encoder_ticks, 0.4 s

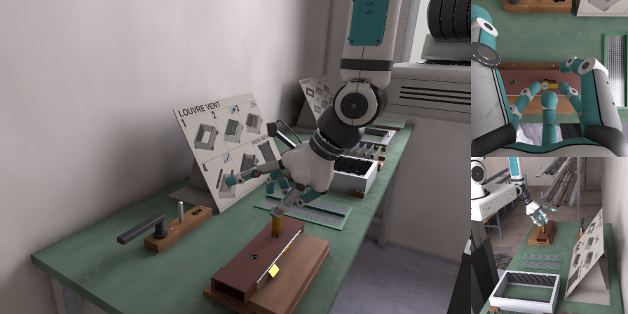R joints -76 40 139 -112 31 -38, 259 318 126, 51 8 -86, -58 -70 -41, 88, tips 0 -113 133, 37 -12 147, 15 17 148, 12 -17 93, -21 -9 148. Torso joints 883. Base. Camera -66 808 423, 63 -70 -32, -74 -67 1
1178,2503,3630,778,2399,1613,88,0,-113,133,37,-12,147,15,17,148,12,-17,93,-21,-9,148,883,0,0,2048

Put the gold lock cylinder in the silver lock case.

1184,2520,3623,758,2402,1630,74,0,-113,134,38,-12,147,5,8,142,12,-17,94,-9,-3,142,883,0,0,2048
